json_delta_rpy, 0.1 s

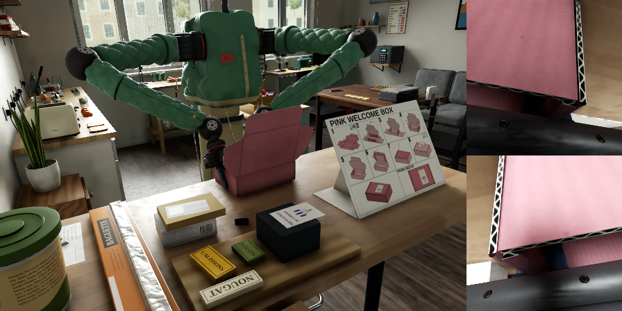R 736 -293 26, 54 6 -84, -12 99 0, 9. L 698 -56 25, 52 7 -85, -12 99 1, 9. Base. Camera 1709 -649 526, -87 34 -36, 38 92 -5

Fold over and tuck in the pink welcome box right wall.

{"right": {"position": {"x": 8.8, "y": -0.7, "z": 0.5}, "rotation": {"roll": 0.0, "pitch": -0.1, "yaw": 1.8}, "grip": 0.08}, "left": {"position": {"x": 2.3, "y": -1.4, "z": 0.3}, "rotation": {"roll": 0.0, "pitch": -0.1, "yaw": 1.3}, "grip": 0.00}}
